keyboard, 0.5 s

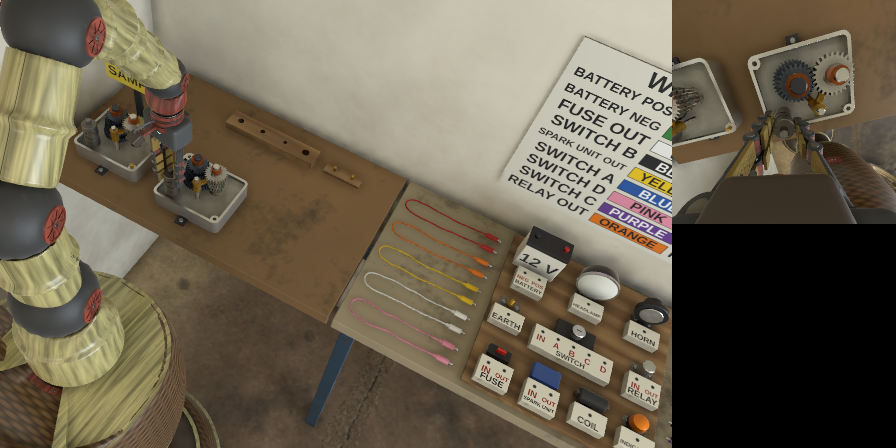R -193 1075 852, -1 100 -3, 78 -1 -62, 31. Base. Camera 1169, 13 81 57, 99 -16 0

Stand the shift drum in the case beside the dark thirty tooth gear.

> f7 x31
